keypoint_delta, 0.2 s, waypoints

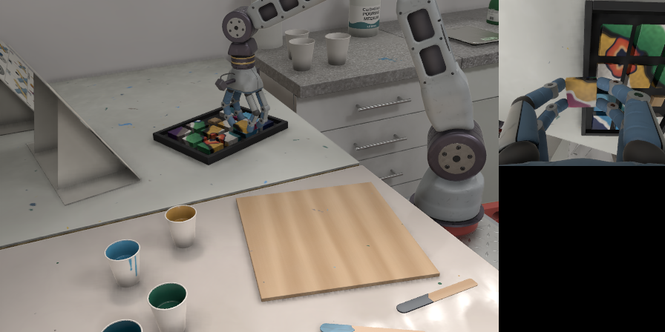R -33 513 1219, -1 100 -1, -74 0 68, 44, tips 18 -31 146, 18 29 146, -18 30 146, -18 -30 146. Camera 1484, -2 47 88, 100 5 0

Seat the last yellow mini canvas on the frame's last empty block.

R466501557490500511512500492t500504499i500495499m500495499r500506498
